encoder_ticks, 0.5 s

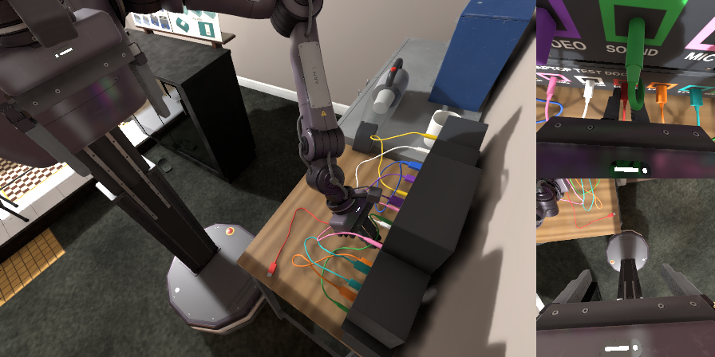R joints 155 16 -111 124 -50 50 -155, 309 -5 495, 0 0 -100, 0 -100 0, 110. L joints 64 45 -113 83 -9 -34 112, 587 249 72, 64 2 -77, 3 -100 0, 15. Torso joints 874. Base. Camera 627 -61 676, -49 41 -77, 77 61 -16
3808,2234,786,3459,1480,2616,279,110,2775,2561,764,2989,1950,1659,3318,15,874,0,0,2048

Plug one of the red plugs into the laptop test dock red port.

3807,2233,785,3458,1480,2616,278,110,2776,2561,767,2988,1945,1662,3320,27,874,0,0,2048
